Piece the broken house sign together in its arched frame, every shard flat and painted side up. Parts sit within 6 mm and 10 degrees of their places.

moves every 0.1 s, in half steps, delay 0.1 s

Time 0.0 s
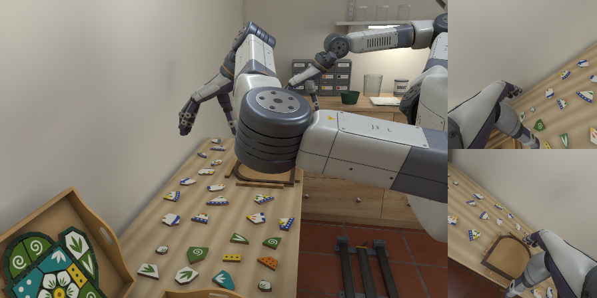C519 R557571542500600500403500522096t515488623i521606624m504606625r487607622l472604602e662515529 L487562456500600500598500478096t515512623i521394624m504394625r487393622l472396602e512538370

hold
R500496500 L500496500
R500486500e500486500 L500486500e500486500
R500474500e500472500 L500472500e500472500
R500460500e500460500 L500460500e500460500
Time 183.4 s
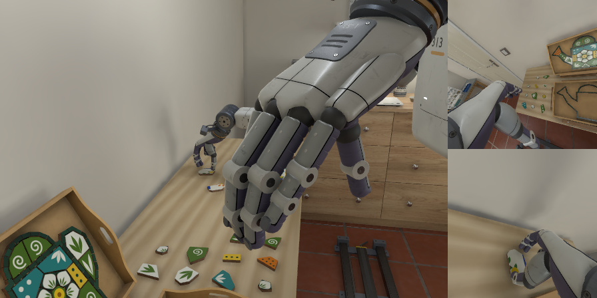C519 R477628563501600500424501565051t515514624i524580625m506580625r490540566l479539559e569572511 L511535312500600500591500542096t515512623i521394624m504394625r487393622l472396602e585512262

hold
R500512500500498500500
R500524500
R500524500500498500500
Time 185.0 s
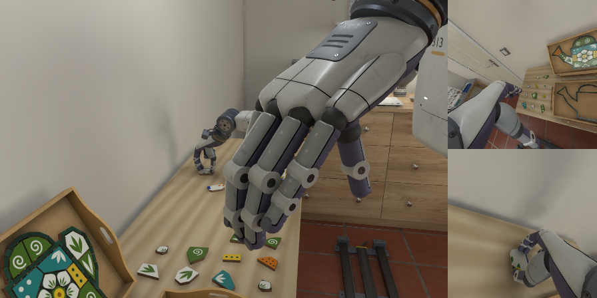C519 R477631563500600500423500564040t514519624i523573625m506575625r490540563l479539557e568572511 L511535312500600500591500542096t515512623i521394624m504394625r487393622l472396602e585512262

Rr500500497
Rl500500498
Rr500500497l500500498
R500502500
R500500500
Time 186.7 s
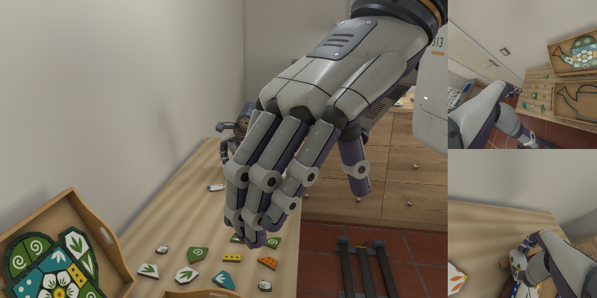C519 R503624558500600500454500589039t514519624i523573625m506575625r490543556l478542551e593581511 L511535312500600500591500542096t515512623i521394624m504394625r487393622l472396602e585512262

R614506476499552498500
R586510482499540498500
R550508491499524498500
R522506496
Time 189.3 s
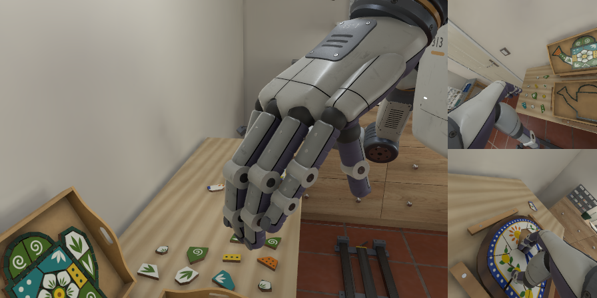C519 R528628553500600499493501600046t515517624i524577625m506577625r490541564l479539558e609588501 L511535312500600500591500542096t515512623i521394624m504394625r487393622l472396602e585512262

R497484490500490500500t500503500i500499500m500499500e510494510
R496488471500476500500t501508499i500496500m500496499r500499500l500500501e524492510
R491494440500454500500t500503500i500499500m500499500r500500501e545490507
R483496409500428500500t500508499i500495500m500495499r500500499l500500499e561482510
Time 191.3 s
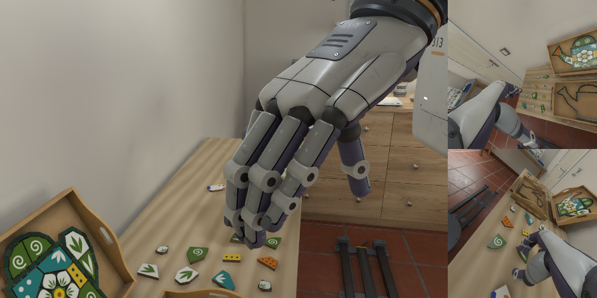C519 R510624451500600501479501402038t515520625i524574625m506574626r490540566l478539560e578572515 L511535312500600500591500542096t515512623i521394624m504394625r487393622l472396602e585512262

R480496394498416501500
R485496425498438501500
R494496458500464500500
R498498484500486500500
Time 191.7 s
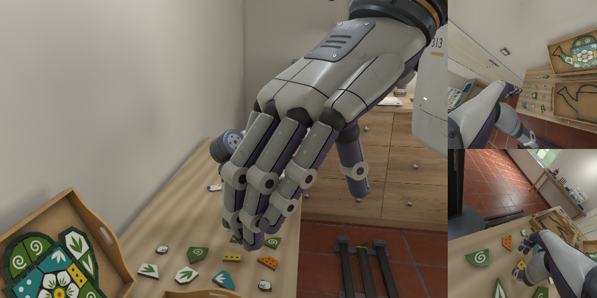C519 R506623432500600500533501405038t515520625i524574625m506574626r490540566l478539560e560575500 L511535312500600500591500542096t515512623i521394624m504394625r487393622l472396602e585512262

hold
R498500501500500500500
hold
hold
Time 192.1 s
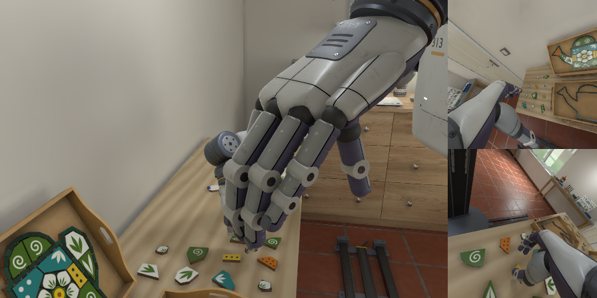C519 R506623431500600501536501407038t515520625i524574625m506574626r490540566l478539560e559575500 L511535312500600500591500542096t515512623i521394624m504394625r487393622l472396602e585512262

B500499500
B498492500
B494480500
B491466500
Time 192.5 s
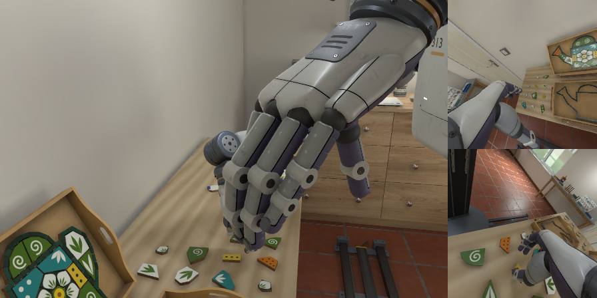C519 R506623432500600501536501407038t515520625i524574625m506574626r490540566l478539560e559575501 L511536313500600500591500542096t515512623i521394624m504394625r487393622l472396602e585512263

R503500508 B488454499
B485446499
B484442499
B485444500
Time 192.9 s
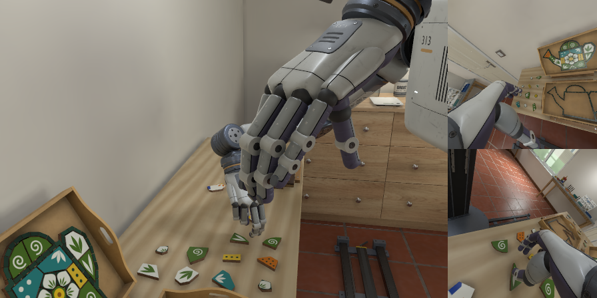C519 R511623451500600501536501407038t515520625i524574625m506574626r490540566l478539560e564575520 L515535332500600500591500542096t515512623i521394624m504394625r487393622l472396602e589512282

B487450500
B489459500
B492470500
B496484500
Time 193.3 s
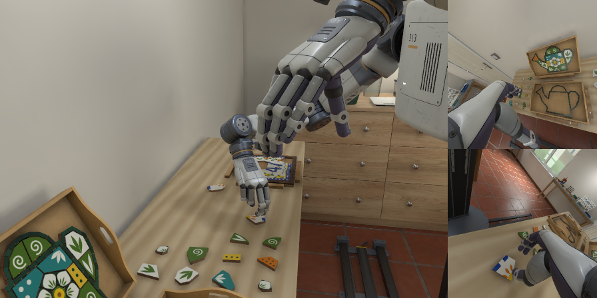C519 R516623474500600500535500406038t515520625i524574625m506574626r490540566l478539560e569575542 L520535356500600499591500542096t515512623i521394624m504394625r487393622l472396602e594512304

R499500496
hold
hold
hold
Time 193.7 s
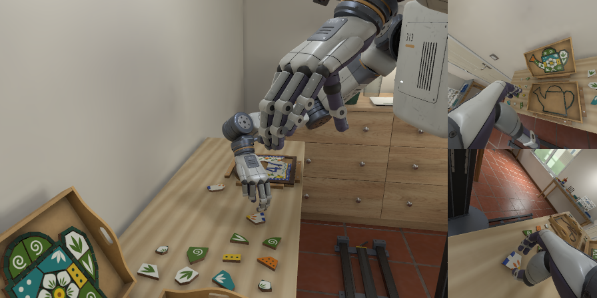C519 R517623478500600501535501406038t515520625i524574625m506574626r490540566l478539560e570575546 L521535359500600500591500542096t515512623i521394624m504394625r487393622l472396602e595512308

hold
hold
hold
hold
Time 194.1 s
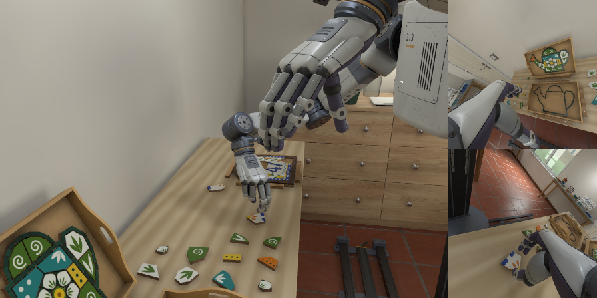C519 R517623478500600501535501406038t515520625i524574625m506574626r490540566l478539560e570575546 L521535359500600500591500542096t515512623i521394624m504394625r487393622l472396602e595512308

R499520491
R498538487
R499538488
R498526497
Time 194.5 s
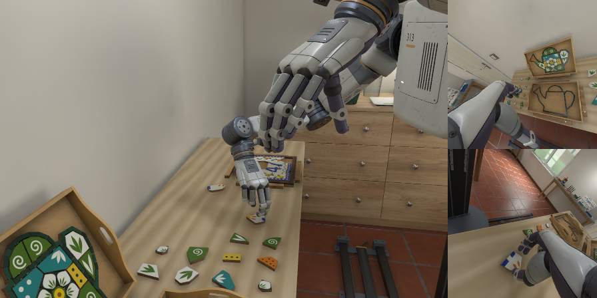C519 R517628476500600501535501407038t515520625i524574625m506574626r490540566l478539560e570577544 L521535359500600500591500542096t515512623i521394624m504394625r487393622l472396602e595512308

R499518498
R500512500
R500506500
hold
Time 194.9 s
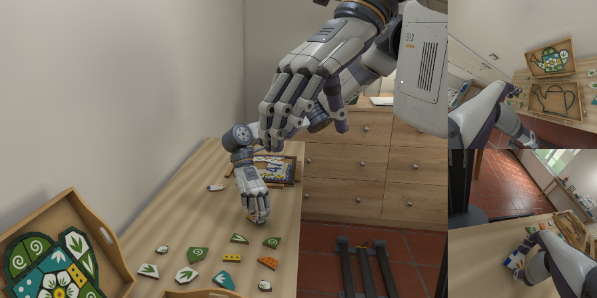C519 R517631476500600501535501407038t515520625i524574625m506574626r490540566l478539560e570577543 L521535359500600500591500542096t515512623i521394624m504394625r487393622l472396602e595512308

Rt500508499i500495500m500493499
Rt500513499i500489500m500487499
Ri500489500m500497500
Rt500503499i500500499m500499499
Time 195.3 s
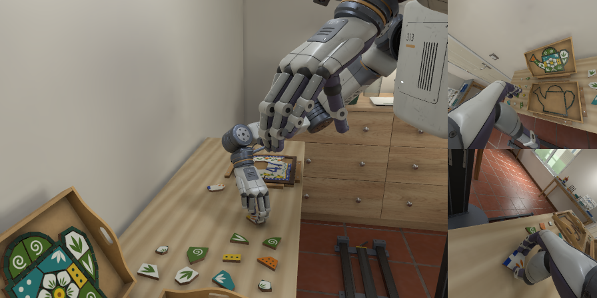C519 R517631475500600501535501407030t515524625i524568625m506570626r490540566l478539560e570577543 L521535359500600500591500542096t515512623i521394624m504394625r487393622l472396602e595512308

Rt501510497i499500499m500496498r500500498l501500498
Rt501510497i499499499r500500497
Rt501511497i499497499m500494498l501500497
Rt501512497m500493498r500500497
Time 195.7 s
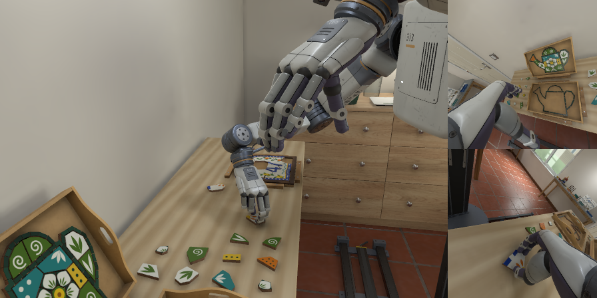C519 R516631476500600500535501406030t515525624i523568625m506571625r490540564l479539558e570577543 L521535359500600500591500542096t515512623i521394624m504394625r487393622l472396602e595512308

Rt502513497i500496499r500500497l500500498
Rt502515496l500500498
Rt502516496i500495499m500492497r500500497l500500498
hold
Rt502517496i499494499m499491498r500500497l501501498
R503500500
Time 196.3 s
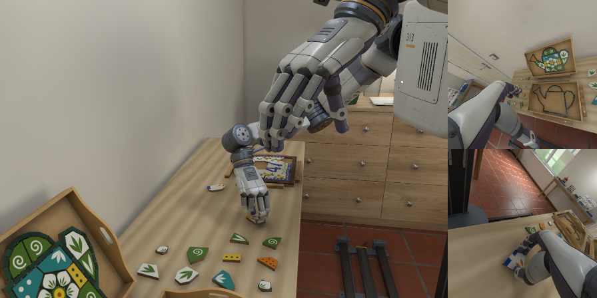C519 R516631476500600500535501406030t515525624i524568625m507571625r490540560l479540555e570577543 L521535359500600500591500542096t515512623i521394624m504394625r487393622l472396602e595512308

R503494500r500501498l500501498
R500488500
R498482501
R500480500m500490496r499501499l500501499
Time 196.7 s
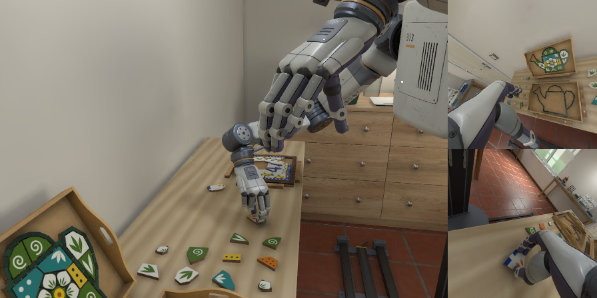C519 R517630476500600501535501406029t515526624i523569625m506571626r491541558l479541552e570577543 L521535359500600500591500542096t515512623i521394624m504394625r487393622l472396602e595513308

R503478510
R504480529500502500500
R506484562500506500500r500501499l500500499
R510490599500510500500
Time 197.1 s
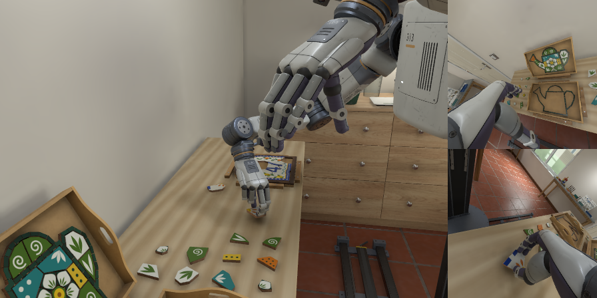C519 R517626478500600501535501406029t515525624i523568625m507571626r490542557l478542552e571576546 L521535359500600500591500542096t515512623i521394624m504394625r487393622l472396602e595512308

R514496621500512500500
R516498627500512500500
R516500630499514498500
R514500628499514498500
